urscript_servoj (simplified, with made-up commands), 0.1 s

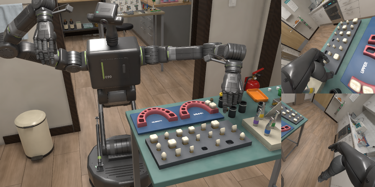R joints 153 58 -81 109 -75 107 -126, 380 -255 286, 0 0 -100, 100 0 0, 96, tips 15 -12 123, 21 106 124, 4 106 125, -13 107 122, -28 104 102. L joints 118 64 -88 75 101 -71 -13, 602 410 89, 1 -2 -100, -91 41 -1, 21, tips 15 -22 124, 15 -72 126, 6 -44 74, -10 -40 65, -22 -40 58. Torso joints 157. Base. Camera 1396 -35 617, -87 12 -47, 15 99 -4
right: servoj([2.6747, 1.0160, -1.4135, 1.9054, -1.3106, 1.8753, -2.2007])
right: rq_move(0)
right: set_thumb([0.015, -0.012, 0.123])
right: set_index([0.021, 0.106, 0.124])
right: set_middle([0.004, 0.106, 0.125])
right: set_ring([-0.013, 0.107, 0.122])
right: set_little([-0.028, 0.104, 0.102])
left: servoj([2.0568, 1.1146, -1.5345, 1.3103, 1.7696, -1.2378, -0.2183])
left: rq_move(198)
left: set_thumb([0.015, -0.022, 0.124])
left: set_index([0.015, -0.072, 0.126])
left: set_middle([0.006, -0.044, 0.074])
left: set_ring([-0.010, -0.040, 0.065])
left: set_little([-0.022, -0.040, 0.058])
set_torso([0.157])
set_base([0.000, 0.000, 0.0000])

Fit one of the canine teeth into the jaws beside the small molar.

right: servoj([2.6757, 1.0165, -1.4127, 1.9055, -1.3092, 1.8761, -2.2005])
left: servoj([2.0809, 0.9640, -1.6155, 1.1273, 1.6485, -1.1755, -0.0127])
left: set_thumb([0.015, -0.021, 0.124])
left: set_ring([-0.010, -0.040, 0.066])
left: set_little([-0.022, -0.039, 0.059])
set_base([0.000, 0.000, 0.0002])
